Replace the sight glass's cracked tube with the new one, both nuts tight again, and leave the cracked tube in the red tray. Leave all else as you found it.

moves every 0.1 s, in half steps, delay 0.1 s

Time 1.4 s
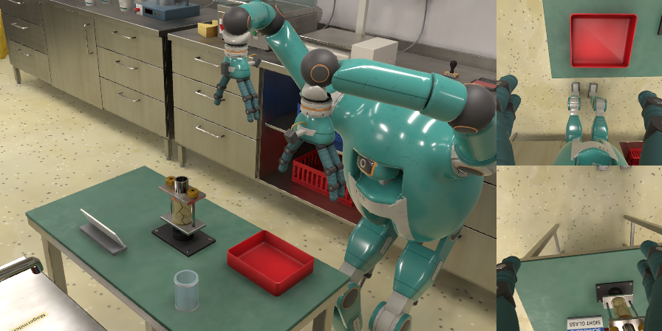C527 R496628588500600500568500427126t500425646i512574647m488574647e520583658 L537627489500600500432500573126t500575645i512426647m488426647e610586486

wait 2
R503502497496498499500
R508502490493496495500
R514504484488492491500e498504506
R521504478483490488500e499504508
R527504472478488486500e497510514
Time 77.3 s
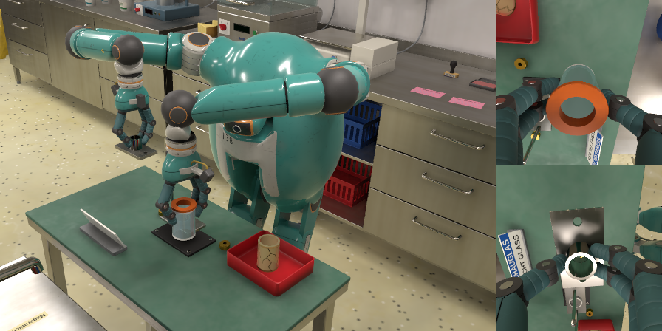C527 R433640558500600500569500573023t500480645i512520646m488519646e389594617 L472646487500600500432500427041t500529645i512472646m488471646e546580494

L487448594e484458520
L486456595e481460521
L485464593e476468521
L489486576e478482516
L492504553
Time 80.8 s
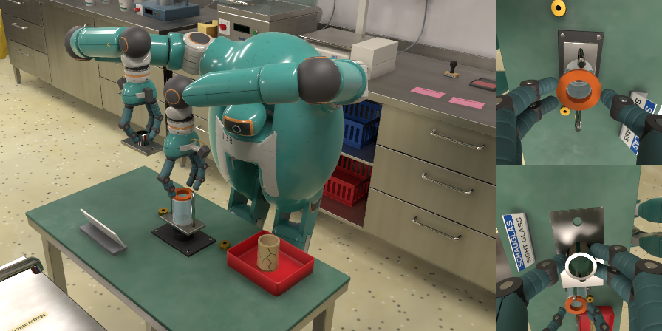C527 R441633548500600500569500573023t500480645i512520646m488519646e392592605 L468650519499600500432500427043t500531645i512470647m488470646e538578497

R576498416 L563538476504500505500i500503500m500502500
R574510417 L571562472508500508500t500497500i500503500m500502500
R572518418e562502415 L574572469508500508500t500491498i500507498m500506499
R567526422e562504426 L570572471508500508500t500498500i500502500m500501500
R551536442498502501500e549514447 L556564479507500506500t500494499i500506499m500505499
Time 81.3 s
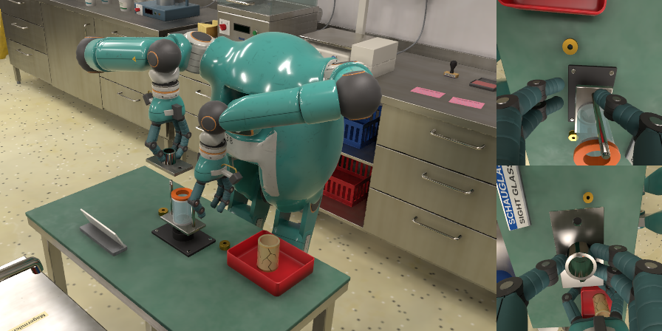C527 R461635526500600501569499572023t500480645i512520646m488519646e407592580 L486663511494600506432500427029t500523644i512477646m488476646e557582491

R533538465e533518469 L541548485504500505500t500504501i500498501m500499501
R515526485e514512486 L521526493t500503501
hold
L500500500
Li500499500
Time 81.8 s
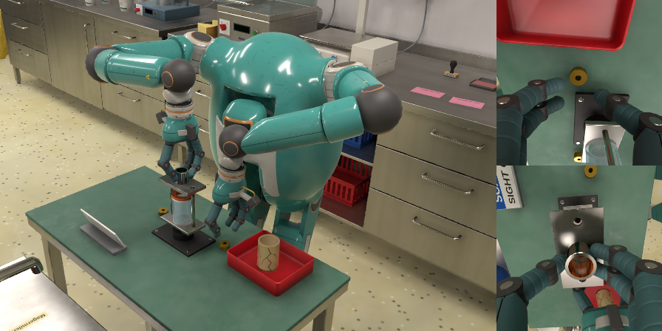C527 R467642519500600500570500571023t500479645i512520646m488519646e415595571 L493672509491599509432500427032t500525645i512476647m488476647e567588489

hold
hold
R500500500
R500504500500502500500
R500508500
R500508500
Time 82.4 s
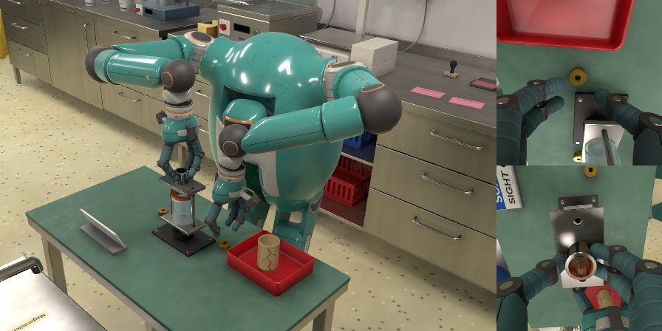C527 R467643519500600500571500571023t500479645i512520646m488519646e415595571 L493672509491599509432500427032t500525645i512476647m488476647e567588489

R500510500
R500510500
R500510500
R502510499t500517494
R501512502
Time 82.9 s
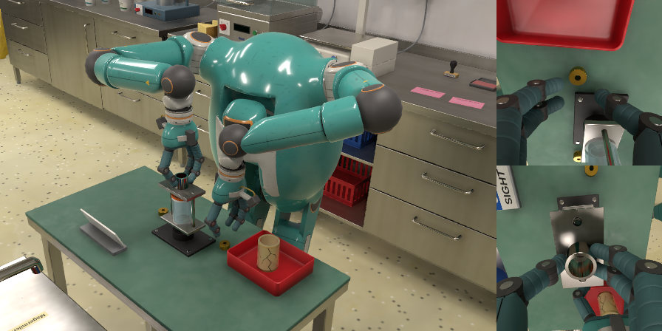C527 R467646519500600500571500571023t500479645i512520646m488519646e414597571 L493672509491599509432500427033t500525645i512476647m488476647e567588489

R501512502
hold
R500500500
R500500500
hold
R500502500t500514495i500489496m500490496
R500502500500502500500t500505499i500496499m500496499
Rt500499500i500501500m500501500
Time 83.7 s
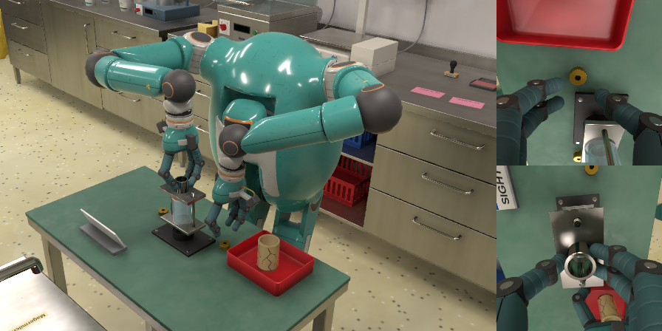C527 R467648519500600500571500571023t500479645i512519646m488519646e414598571 L493672509491599509432500427033t500525645i512476647m488476647e567588489

Rt500498500i500502500m500502500
R500502500502498499500t500497500i500503500m500503500
Rt500496500i500504500m500504500 L500500500
R500498500500500500500t500494500i500506500m500507500
R500484500t500496500
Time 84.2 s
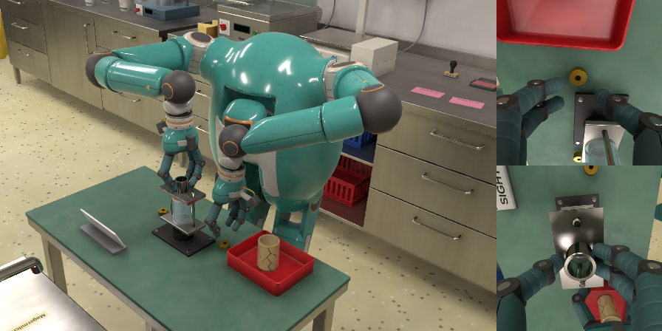C527 R467649519500600500571500571030t500475646i512523646m488522646e414599571 L493672509491599509432500427033t500525645i512476647m488476647e567588489

R498470501t500501500i500500501m500500501
R496456506i500498500m500498500
R491454515499500498500
R477478533497500497500m500499500
R463508552497498497500
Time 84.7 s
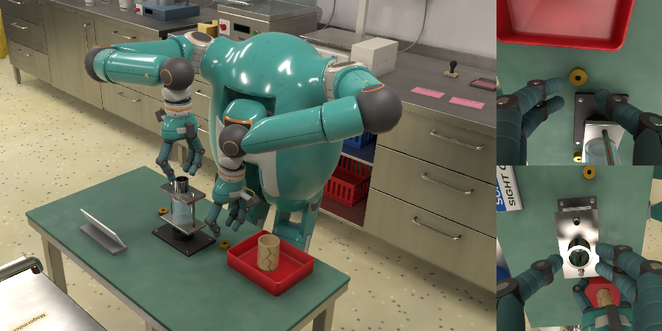C527 R466641520501600500571500571034t500474646i512525647m488525646e414594572 L493672509491599509432500427033t500525645i512476647m488476647e567588489

R457538563496498495500
R458556565496498495500e440532573
R461570562495498493500e447536574
R465576556495496493500
R470584547495498493500
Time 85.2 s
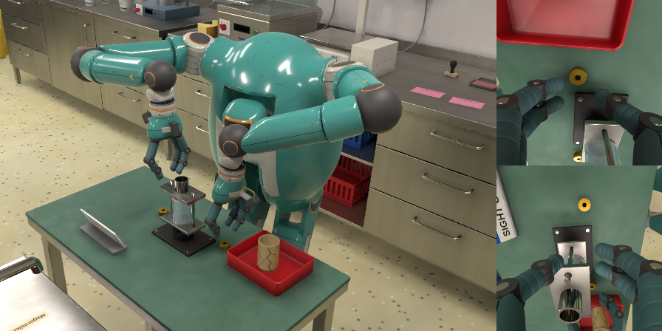C527 R456651536505600495570500572033t500474646i512525646m488525647e399601589 L493672509491599508432500427033t500525645i512476647m488476647e567588489

R476584536496498495500
R486574523497498497500
R494558511
R499532503499500498500
hold
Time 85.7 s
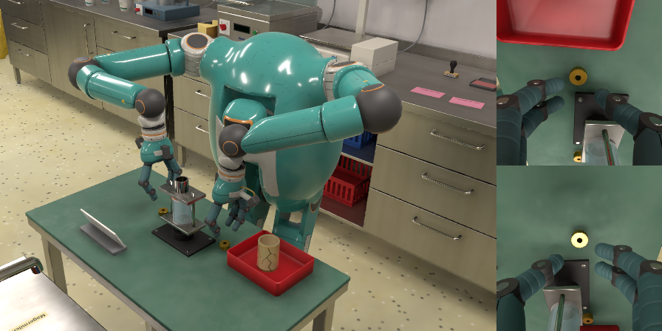C527 R450672544508599492568500573033t500474646i512525646m488525647e393613602 L493672509491599509432500427033t500525645i512476647m488476647e567588489

hold
hold
R497520499t500501500 L500520500
R497540499 L502540499
R499544498 L502546499
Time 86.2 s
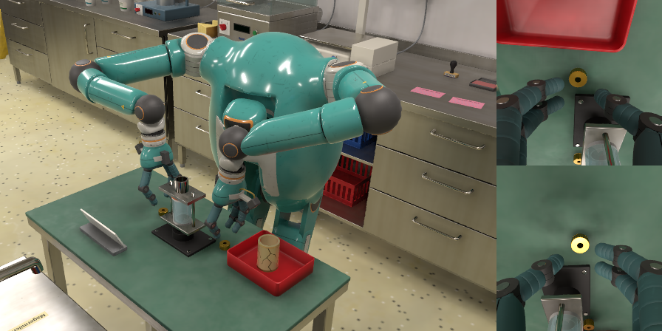C527 R450675544509599492568500573033t500475646i512525646m488525647e393614602 L493675509491599509432500427033t500525645i512476647m488476647e567589489

R499534498 L500538500
R500528500 L500528500
R501520502 L500520500
R500510500 L500510500
hold
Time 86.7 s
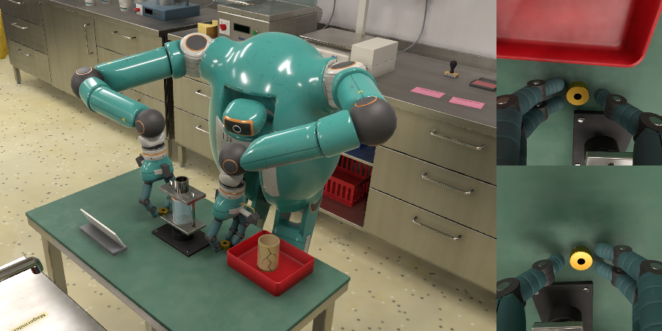C527 R450683544509599492568500573032t500475646i512525646m488525647e394619603 L493683509491599509432500427033t500525645i512476647m488476647e565594488

R500500500
hold
Rt500504500i500496500m500496500 L500500500t500496500i500504500m500504500
Rt500505500i500490500m500495500 Lt500495500i500505500m500505500
Rt500505500i500495500m500495500 Lt500495500i500505500m500505500
Rt500505500i500495500m500495500 Lt500495500i500505500m500505500
Rt500505500i500496500m500495500 Lt500495500i500505500m500505500
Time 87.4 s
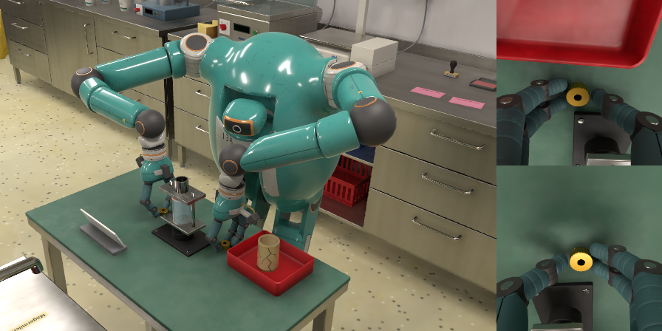C527 R450683544509599492568500573023t500480646i512518647m488521647e394620603 L493683509491599509432500427024t500521645i512480647m488480647e565595488

Rt500501500i500499500m500499500 Lt500499500i500501500m500502500
Rt500505498i500496499m500496499 Lt500495498i500503499m500504498
Rt500510496i500492497m500493497 Lt500491496i500506497m500507497
R500498500t500513494i500490496m500490496 L500498500t500489496i500507497m500508497
R500484500t500511495 L500486500t500489496i500508497m500509497
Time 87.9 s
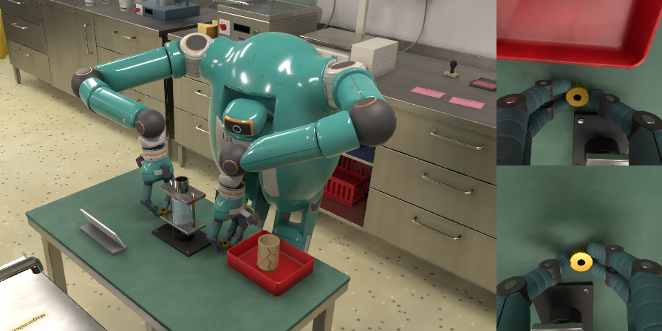C527 R450683544509599492568500573017t500483645i512516647m488517647e394620603 L493683509491599509432500427017t500517645i512484646m488483646e565595488

R500462500t500512496i500490497 L500468500i500507498
R500432500m500490497 L500442500t500493498i500505499m500507498e509462505
R500410500500498500500 L498422501500498500500e510450509
R500406496500486500500 L492410501500492500500
R504414490500472500500 L486406502500486500500t500491497i500506498m500508498
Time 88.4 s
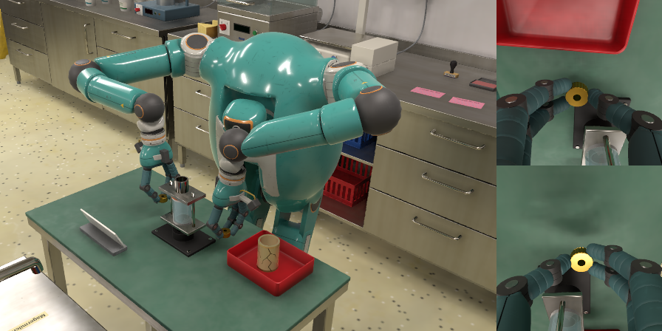C527 R450670544509599491568500573015t500484645i512516646m488517646e393612602 L493672509491599508432500426016t500517645i512484646m488483646e567588489

R509430481502460499500 L474412505502482499500t500490496i500507497m500509497
R514440472502452499500 L461416505500480500500t500489495i500508497m500510496
R518450464500450500500 L446426510499480498500
R520456459500450500500 L438436513500480500500
R522460454500450500500 L440456512500486500500t500489496m500510497
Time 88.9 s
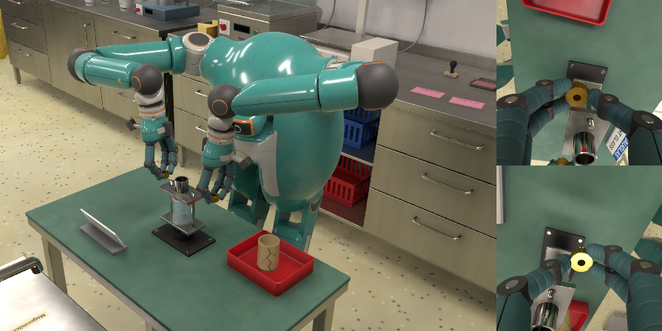C527 R453651538512599495537500593015t500484645i512516646m488517646e396603595 L485649510490599507445500416016t500516645i512484646m488483646e563577492

R525462451500452500500 L452472509500492500500
R524470453498462501500 L472488505500496500500
R520480459498474501500
R513490475500486500500
hold
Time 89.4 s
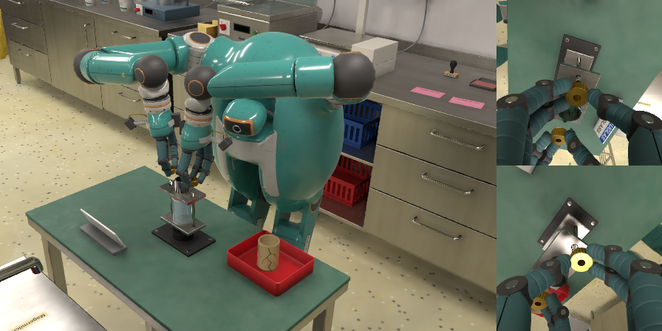C527 R459642526512599500500500600015t500484645i512516646m488517646e404600582 L474642512489599506452500412016t500516645i512484646m488483646e553574494

hold
hold
hold
R498512501t500509497i500493498m500493498e497500503 L500512500t500492497i500506498m500508497
R498524501500502500500t500503499i500498499m500498499e495506504 L500522500t500497499i500502499m500503499
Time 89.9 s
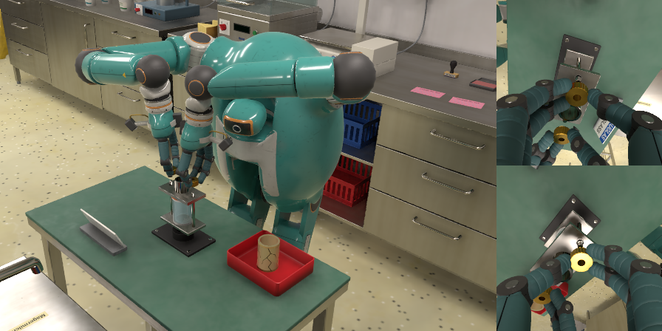C527 R460642525512599500498500600015t500484645i512516646m488517646e405599581 L474642512489599506452500412016t500516645i512484646m488483646e553574494

R498524501t500499500i500501500m500501500 L498524501t500499500i500501500m500501500e496504500
R500518500 L498518501t500499500i500501500m500501500
R500512500i500499500m500499500 L500512500i500501500m500501500
R501514502500506500500t500501500 L502514499500506500500
R500508500500534500500 L499508498500534500500
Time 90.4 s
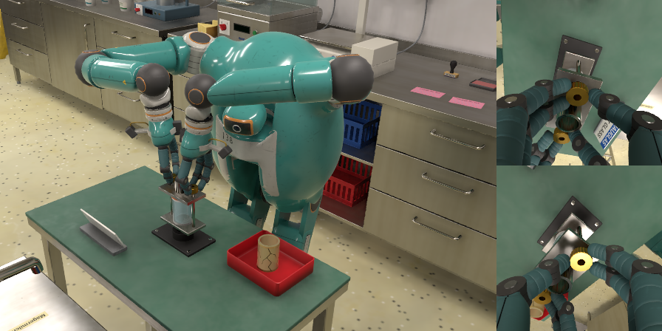C527 R459647525512599500499500600019t500482646i512517647m488518647e405601581 L474647512489599506452500412018t500518645i512483646m488482647e552575494

R499504503500564500500 L498502501500564500500m500502499
R499502503500590500500t500503499 L496500502500590500500t500497499i500502499
R499500503500604500500 L496500502500602500500m500502499
R499500503500598500500i500499499 L496500502500598500500i500503499
R499500503500582500500t500499499i500503499m500503499e496486502 L498500501500584500500t500501498i500498499m500498499
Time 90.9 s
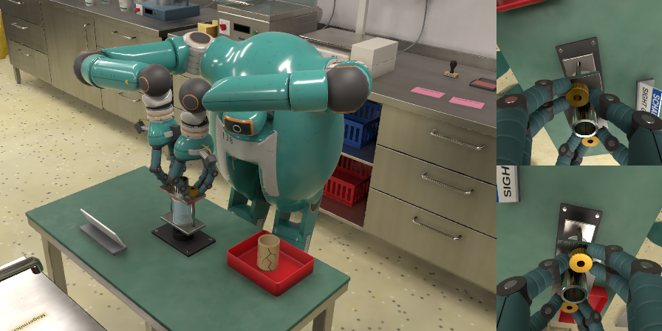C527 R459648525510599493557500582018t500482646i512516647m488518647e403601584 L474648512495599511410500456018t500518645i512483646m488483647e550581492

R501500502500552500500t500497499i500505499m500505499 L499500503500552500500t500502498i500497499m500496499e487504501
R503498501500518500500i500506500 L501500502500516500500t500502499m500496500
R500496500500470500500t500497500i500504500m500501500 L502496499500466500500t500502499i500498500
R498500501500430500500i500501501 L505502496500426500500t500502501i500499501
R497502499500412500500 L505500496500406500500i500499501
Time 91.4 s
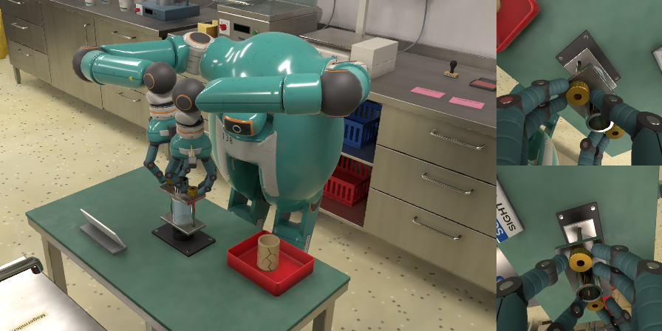C527 R459648526508599490579500561026t500479645i512522646m488522646e403599584 L474648513498599512401500485023t500520644i512481645m488479646e548582492

R497500499500408500500t500499501 L506500498500402500500i500499501
R497500499500408500500 L507500501500404500500t500501501e519472505
R497500499500408500500 L508500503500404500500i500499500
R497500497500408500500 L506500504500402500500i500499500
R496502495500414500500t500504500i500496500m500497501 L506502504500408500500t500497500i500503500m500503500
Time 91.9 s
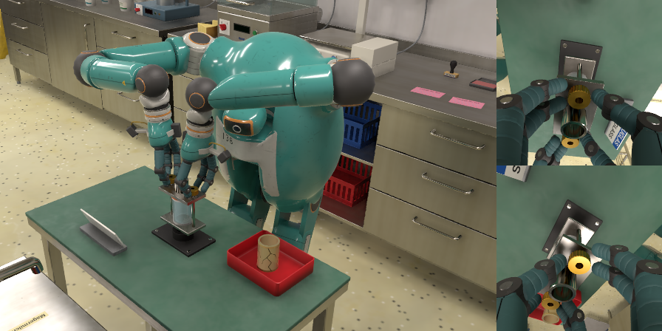C527 R458648526512599499509500600027t500477646i512521647m488521646e404602583 L475648512489599506448500414026t500522645i512479646m488479646e553576493

R498500496500444500500t500505499i500496499m500498500 L503500503500440500500t500496499i500503499
R499500498500484500500t500516494i500488496m500489497 L501500502500482500500t500486495i500511497m500511497
R499500503500542500500t500505498i500497499m500497499e491492510 L498500496500542500500t500497499i500502499m500502499
R499500509500592500500t500511496i500493498m500492498 L498500494500592500500t500488496i500509498m500509497
R500500511500614500500m500491497 L496498495500614500500t500480491i500513495m500517493
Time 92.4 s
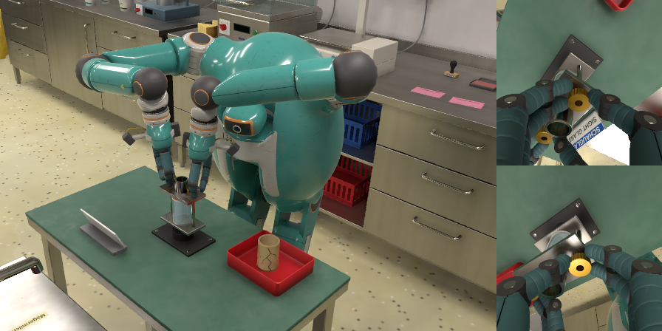C527 R458648525512599502480500598016t500483645i512513645m488518646e405603581 L476648512488599503477500403017t500517644i512486645m488482646e554574494

R502500510500618500500m500492498 L494498496500618500500e485526495
R505500511500620500500t500509497i500499500m500493498 L495498498500618500500t500483492i500508497m500517494
R506498510500620500500t500506498i500501501m500494499 L494498500500620500500t500487495i500498501m500513496
R508500508500618500500t500504499i500503501m500496499 L494500500500620500500t500491497i500493504m500510497
R509500505500610500500t500503499m500497499e507482491 L494500502500612500500t500495498i500494503m500507498
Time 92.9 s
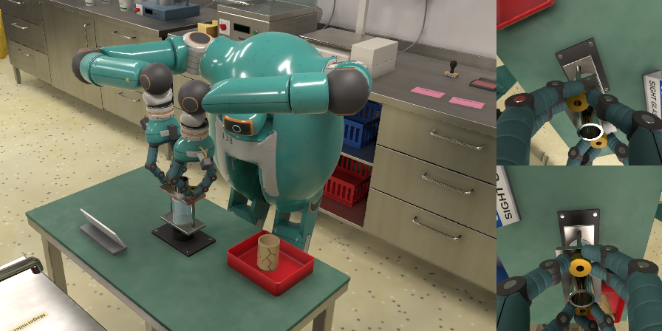C527 R458648527508599490576500564014t500483645i512510644m488518646e402600585 L474648511496599512404500472009t500515644i512496641m488481646e550582492

R506500504500572500500t500501500i500500499m500499500 L499500503500572500500t500498499i500501500m500503499
R503500501500524500500t500500499m500501500 L503500501500522500500t500500499i500504497m500499500
R498500501500460500500t500498500i500501500m500502500 L505500502500460500500t500501500i500503498m500498500e511486500
R495500498500410500500t500497500i500503501m500503500 L509500501499410498500t500502500i500499499m500496500
R494500496500386500500t500498500 L510498502499386498500
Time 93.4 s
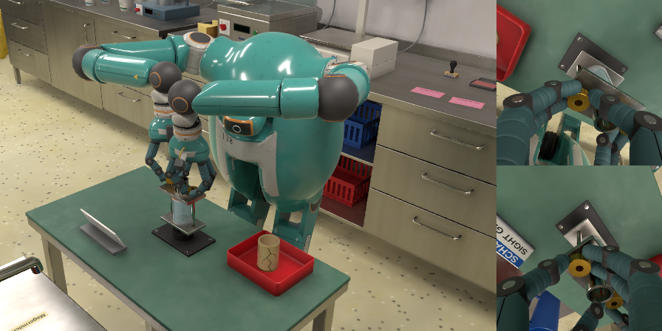C527 R459648528504599488596500529017t500481645i512511644m488519647e402598585 L474648511501599512401499513014t500518644i512495642m488480646e547584492

R495500493500382500500i500502500m500501500 L510500504500382500500t500500499m500500499
R497500493500382500500t500499500i500504501 L509500505500382500500i500498500m500501500
R497500493500382500500t500499500i500505501 L507500506500382500500
R497498493500380500500e516502480 L503498507500382500500m500501500e509464511
R499500492500388500500t500503500i500501501m500496500e518500480 L503500507500388500500t500503501i500490505m500503500e501464513
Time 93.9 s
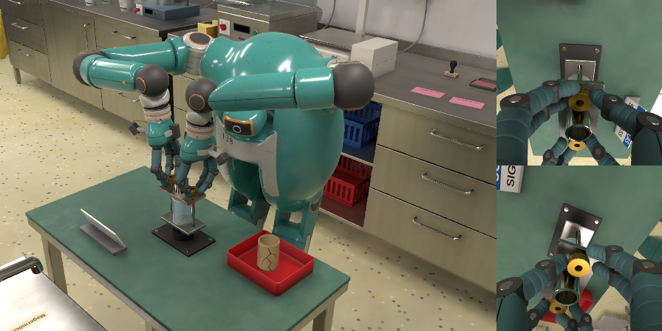C527 R458648526512599497521500598023t500479645i512516645m488521647e403602584 L476648512490599507440500420018t500520644i512492641m488479646e554577492

R502500495500426500500t500508498i500496500m500494499 L502500506500426500500t500496499i500494504m500504499e498476510
R502502499500476500500t500502500i500499501m500497500 L501502502502478499500t500483494i500506499m500513496
R499500503500540500500t500508497i500495498m500494498 L498498496502540499500t500471486i500520491m500521491
R499500507500592500500t500514494i500492496m500490496 L498498494500590500500t500473486i500520491m500522491
R500500511498616501500t500508497i500496498m500494498 L496498495500616500500t500478489i500511496m500522492
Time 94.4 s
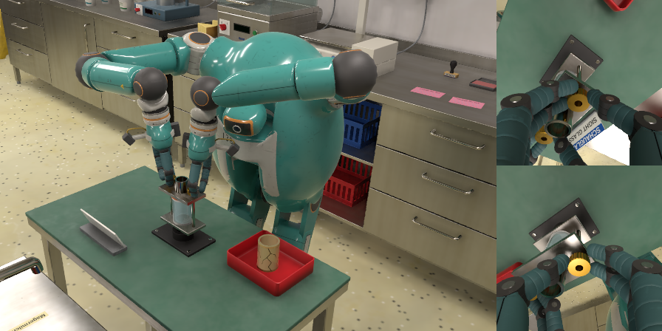C527 R458649525513599502489500599017t500482645i512515645m488518646e404602582 L476648512489599504470500405008t500515643i512499640m488482646e554575493

R503498512499618503500t500506498i500499500e486486519 L495498498500622500500t500484493i500499502m500517494
R505498511500618500500t500507498i500500501m500493498e492482512 L496498500500620500500t500491497i500492505m500513496
R506498508500618500500t500508497i500499500m500492497 L496500500500620500500t500495499i500489506m500510498
R508500508500618500500t500509497i500498500m500491497 L494500502500622500500t500497499i500490504m500507498
R509500505500612500500t500507498m500493498 L494500502500614500500t500498499i500495502m500504499
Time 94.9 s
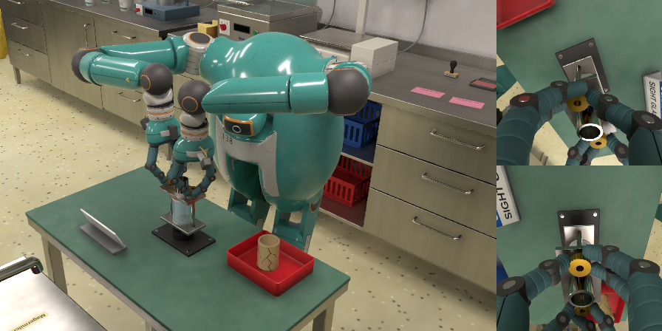C527 R458649527508599490576500565015t500483644i512511644m488518646e402600585 L475648511497599512404500471009t500516644i512499642m488481646e550582492

R506498504500574500500t500502499i500501500m500498499 L497500503502574499500t500498499i500502499m500501499e480508504
R503498503500530500500t500499500i500502500m500501500 L501500502502532499500t500499500i500505498m500499500
Rt500498500i500504500m500502500 L501500502500510500500t500501500i500503498m500497500
R501500502500502500500t500497500i500504500m500502500 Lt500502500i500500499m500496500
R500500500m500502500 Lt500502499i500498499m500496500
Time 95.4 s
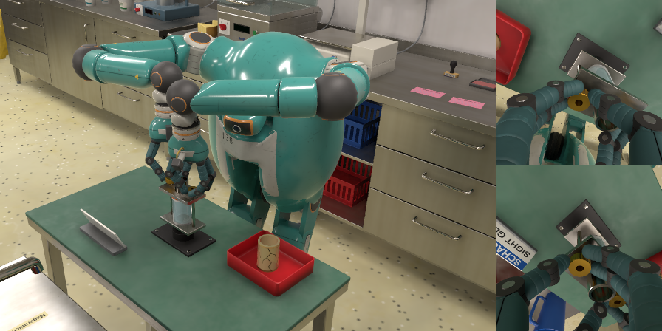C527 R459648528502599488599500515017t500481645i512512644m488519646e403598584 L474648511503599512404500526013t500518645i512497642m488480646e546584493

Rm500501500 Lm500499500
R500500500500492500500i500504501 L501500502500494500500t500501499m500502500
R497500499500450500500t500499500i500505502 L504500500500452500500m500502500
R495500498502408499500i500506502m500501500 L508500499500408500500t500499500
R491500495502386499500 L509500501500386500500i500499500
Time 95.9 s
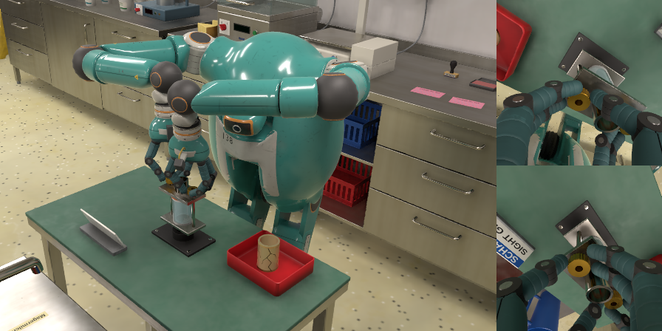C527 R459648528503599488596500529023t500479645i512517645m488521646e402599584 L474648511502599512401500513016t500521644i512495641m488479646e547584492

R493500494500382500500t500499501 L508498503500382500500e529472501
R495500493499382498500 L507498506500382500500
R497500493499382498500e508504488 L505498507500382500500
R499498492500380500500e514500481 L505500507500382500500t500499500
R501498491498388501500t500504500i500497501m500496501e517502478 L503500507500388500500t500503501i500487505m500503500
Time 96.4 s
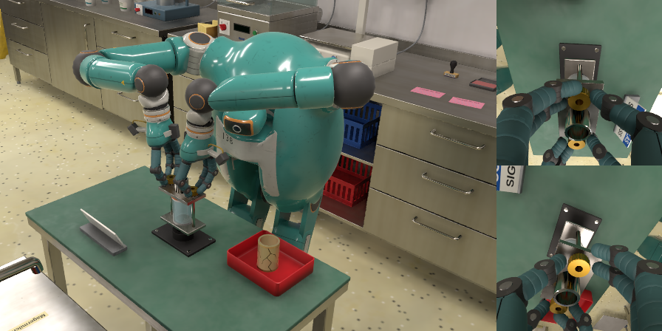C527 R458649526513599498521500598027t500477646i512521646m488522646e403602584 L476648512490599507440500420016t500520644i512495641m488479646e554577493

R500500496500428500500t500505499i500498500m500497500 L500500506502426499500t500492498i500495503m500508498
R500500500500478500500t500516494i500489496m500489496 L501500502502478499500t500481492i500506498m500516494
R499500503500540500500t500505499i500497499m500496499 L498500496500540500500t500473487i500519492m500521491
R499500507498590501500t500512496i500493498m500492498 L498498494500590500500t500479489i500515494m500518492
R500500511498614501500t500513494i500494498m500489496 L496498495500614500500t500483493i500505499m500517494e492526492
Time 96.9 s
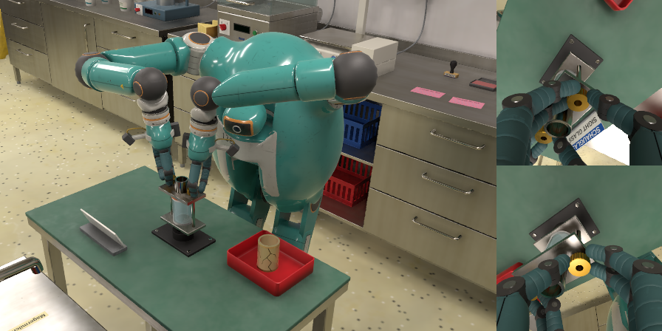C527 R458649525512599503480500598016t500482645i512514644m488518646e405602581 L476649512488599503478500403009t500515643i512496641m488482646e554574494

R503500512500618500500t500510496i500495499m500490497 L495498498500620500500t500488496i500493505m500514496
R505500511500618500500t500509497i500498500e492484512 L495498498500620500500t500493498i500486507m500510497
R506500510500620500500t500507498i500501501m500493498e498480505 L496500500500620500500t500496499i500485507m500508498
R508500508500620500500t500505499i500503502m500494499 L496500500500620500500t500499499i500490504m500506498
R509500505500612500500t500503499i500503501m500496499 L494500502500614500500t500499500i500498501m500504499
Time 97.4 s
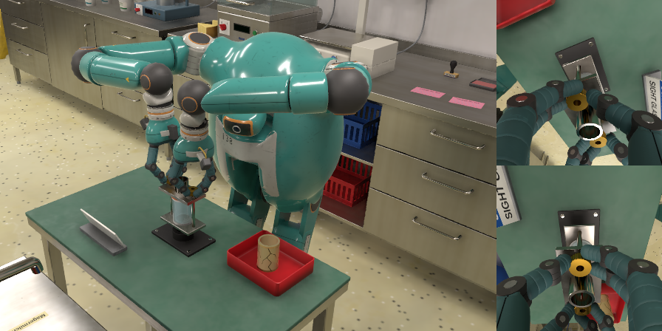C527 R458649527508599490576500565014t500483645i512510644m488518646e402599585 L474648511496599512404500472012t500516644i512493644m488481646e550581492

R505500502500572500500t500501500i500500499m500498500 L496500502500574500500i500504499m500501500
R503500501502522499500t500500499i500499499m500501500 L500500500500524500500t500499500i500505498m500498501
R498500501502460499500t500498499i500500499m500502499 L504500500500460500500t500500499i500502498m500497500
R495500498500410500500t500497499i500503500m500503499 L509502501500410500500t500502499i500499499m500496500e527482497
R494500496500386500500t500498500m500503500 L510500502500386500500i500497500m500496500e532474499
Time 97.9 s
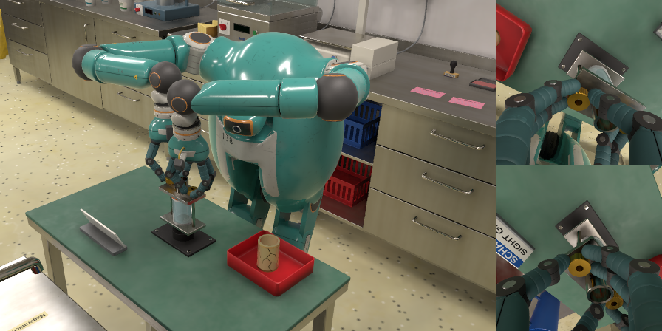C527 R459649528504599489596500529017t500481645i512511644m488519646e402598584 L474648511502599512401500514015t500518645i512493644m488480647e547584492

R495500493500382500500m500501500 L510498502500382500500t500502500i500496500m500499500e529472501
R495500493500380500500t500499500i500505501 L506498504500382500500t500501500m500501500
R497500493500380500500t500499500i500505501 L507502506500380500500i500499500
R499498492500382500500i500505501e515502483 L503498507500380500500i500493501
R501500491499390498500t500503501i500501502m500497501e518500480 L503498507500388500500t500498501i500493503m500504500
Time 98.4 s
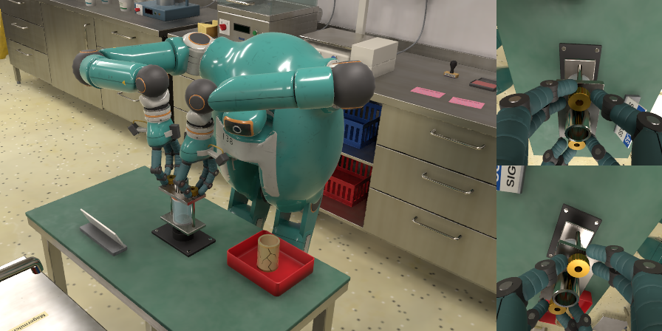C527 R458648526512599499510500600024t500478645i512517645m488521646e404602582 L476648512489599506450500414020t500521644i512490644m488478647e554575493

R500500494499428498500t500503500i500500501m500498500 L502500506500428500500t500498500i500497502m500503499
R499502498500476500500t500513495i500491498m500490497 L501502502502478499500t500488496i500508498m500511496
R499500503501540502500t500504499i500499500m500497499 L498500496502540499500t500498499i500501500m500503499
R499500509501590502500t500512496i500493498m500491498 L498500494500590500500t500492497i500504498m500507498
R500500511498614501500t500514495i500493498m500489497 L495498493500614500500t500486495i500506497m500513496
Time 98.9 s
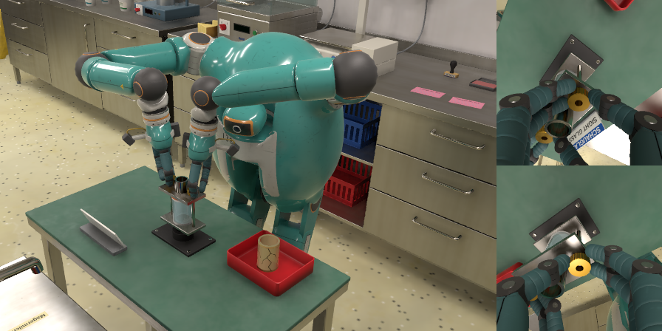C527 R458649525512599503480500598017t500482644i512514645m488518646e405602581 L476649512488599503478500403015t500518644i512489644m488482646e554574494

R502500510498618501500t500511496i500495498m500491497 L493500494500618500500t500488496i500506498m500511497e485526495
R504500509500620500500t500511496i500497499m500490497 L494500496500620500500t500495498i500500501m500507498
R506500510500620500500t500509497i500501501m500492498e496482506 L493500499500620500500t500496499i500497502m500507498
R508500508500618500500t500507498i500502501m500493498 L494500500500620500500t500499500i500494502m500504499
R509500505500610500500t500505499m500495499 L494500500501612502500t500499500i500497501m500503499
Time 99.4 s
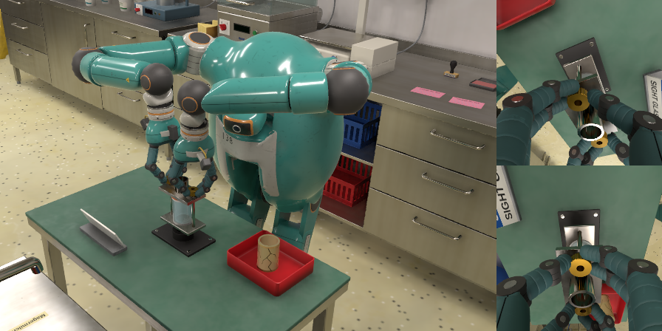C527 R458649527508599490576500564013t500483645i512509643m488518646e402599585 L475648511497599512404500473013t500517644i512491644m488482646e550581492

R506500504500572500500t500502500i500500499m500498500 L496500502501572502500t500499500i500501500m500501500
R503500503500524500500t500500499m500501500 L500500500500522500500t500500499i500502499m500499500
R498500501500460500500t500498499i500501499m500502499 L504500500498460501500t500501499i500501499m500498500
R495500498500410500500t500497499i500503500m500503499 L507500501498410501500t500502499i500498499m500496500e526478500
R493500494501386497500 L510500502500386500500m500497500
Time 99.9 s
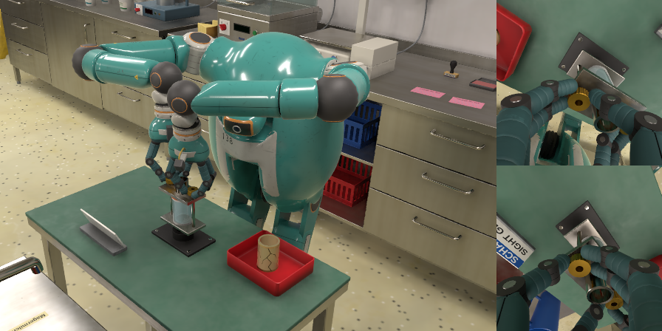C527 R459649528503599488596500529016t500481645i512510643m488519646e402598584 L474648511501599512401500513017t500519644i512490644m488481646e547584492

R495498493502382499500m500501500 L508498503500382500500t500501500i500498500m500499500
R495502493500380500500i500503501 L508502503500382500500
R496500491499380498500i500505502 L506500504500382500500
R499500492500382500500t500499501m500500501e514502481 L505498507500380500500i500495501e508464510
R501498491498390501500t500502501i500503503m500498501 L503498507502388499500t500499501i500494503m500504500e499462513
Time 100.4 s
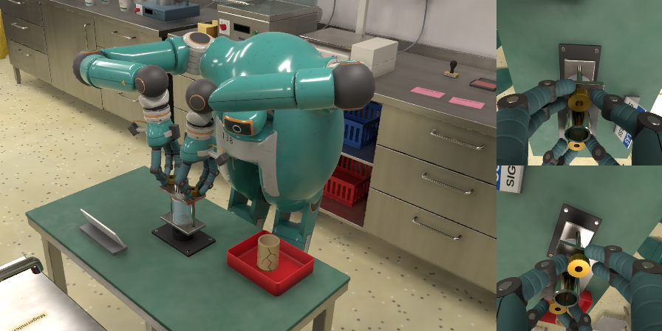C527 R458649526513599498521499598022t500479644i512514644m488521646e403602584 L476649512490599507440499420021t500521644i512488644m488479647e554578493

R500498496500426500500m500496501 L502500506502428499500t500498501
R500500500500476500500t500507498i500496499m500494498 L499500503500478500500t500499500i500499501m500502499
R499502503500540500500t500517493i500487495m500487495 L498500496500540500500t500488496i500510497m500510497
R499502507498592501500t500501500i500501500m500499500 L498500494500590500500t500481492i500516494m500515494
R500500511498614501500i500503502 L497500493500614500500i500514495m500515495
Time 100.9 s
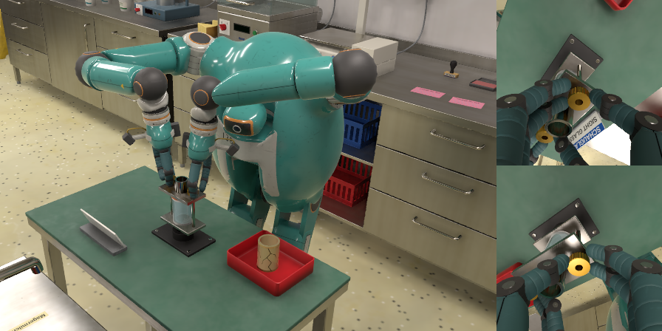C527 R458649525512599503480500598016t500482645i512513645m488517646e405602581 L476648512488599503477500403018t500518644i512485646m488482646e554573494

R502500510500618500500t500503499i500503501m500496499e486488519 L496500495500618500500t500486494
R504500509500620500500t500509497i500496499m500493498e492484512 L494500496500618500500t500490496i500499501m500511496
R508500508500620500500t500508497m500494498e498484505 L493500499500620500500t500494498i500495503m500508498
R509500505500618500500t500506498 L494500500500620500500t500496499i500493503m500506498
R508498503500610500500t500504499i500499500m500496499 L494500500500612500500t500498500i500495502m500504499
